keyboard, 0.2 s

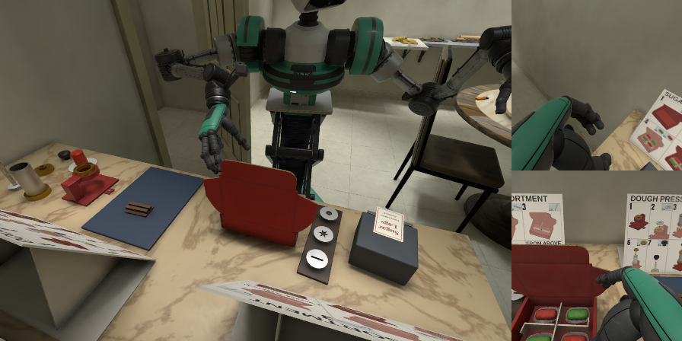R -61 339 504, 47 82 -33, -58 0 -82, 96, tips 15 -12 123, 24 106 124, 7 106 125, -10 41 66, -22 39 59. L 531 200 455, -60 61 -52, -65 1 76, 34, tips 15 -22 124, 24 -71 126, 6 -71 125, -10 -40 66, -21 -39 60. Base. Camera 512, 0 61 80, 100 0 0

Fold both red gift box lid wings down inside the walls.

R> a13 f3 s10 k2 e1 l2 x10 thumb 0 12 1 index 0 -9 1 middle 0 -9 0 L> a15 f6 s5 e1
